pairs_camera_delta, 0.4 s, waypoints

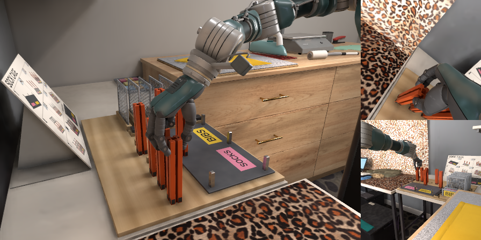R -13 52 532, 1 92 39, -91 17 -39, 21, tips 15 28 124, 24 64 125, 7 64 125, -10 40 62, -21 40 56. Base. Camera 401, -1 -92 -39

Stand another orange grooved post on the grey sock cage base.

position x=+0 y=-5 z=-3 rotation rx=+0.1 ry=+0.1 rz=-0.1 grip=-14 thumb thumb_x=+2 thumb_y=+17 thumb_z=-5 index index_x=-1 index_y=-9 index_z=-2 middle middle_x=+0 middle_y=-8 middle_z=-3 ring ring_x=+0 ring_y=+0 ring_z=-4 little little_x=+0 little_y=+1 little_z=-3
